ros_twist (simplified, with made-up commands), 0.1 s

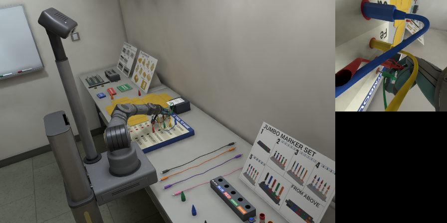R 518 523 70, 80 -14 -59, 17 99 0, 2, tips 14 28 90, 16 47 92, 5 38 52. Base. Camera -111 -1135 981, 31 84 -45, 90 -41 -14

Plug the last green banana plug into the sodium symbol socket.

twist: {linear: {x: -0.029, y: -0.008, z: -0.002}, angular: {x: 0.01, y: 0.17, z: 0.00}}
gripper: {position: 0.001}
thumb: {thumb_x: 0.004, thumb_y: 0.014, thumb_z: -0.008}
index: {index_x: 0.006, index_y: -0.010, index_z: -0.008}
middle: {middle_x: 0.000, middle_y: 0.000, middle_z: 0.000}
cmd_vel: {linear: {x: 0.000, y: 0.000}, angular: {z: 0.00}}
